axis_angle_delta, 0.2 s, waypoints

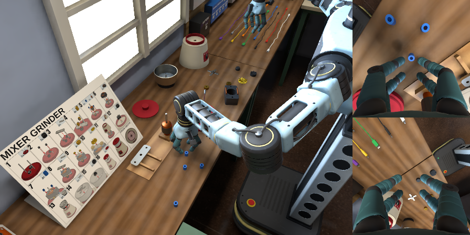R 430 -354 201, 0 0 -100, -83 56 0, 36, tips 19 -26 131, 19 26 131, -19 26 131, -19 -26 131. L 432 357 31, 0 0 -100, 70 71 0, 24, tips 18 20 131, 19 -20 131, -19 -20 131, -19 20 131. Base. Camera 148 926 815, 35 -62 -70, -87 -49 0

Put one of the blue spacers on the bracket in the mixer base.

right position: 0.0 0.0 0.0; gripper: 3.6; thumb: 0.0 0.0 0.0; index: 0.0 0.0 0.0; middle: 0.0 0.0 0.0; ring: 0.0 0.0 0.0
left position: 0.0 0.0 -1.4; rotation: 0.48 0.87 -0.09 0.1; gripper: 2.4; thumb: 0.0 0.0 0.0; index: 0.0 0.0 0.0; middle: 0.0 0.0 0.0; ring: 0.0 0.0 0.0
base: 0.0 0.0 0.0
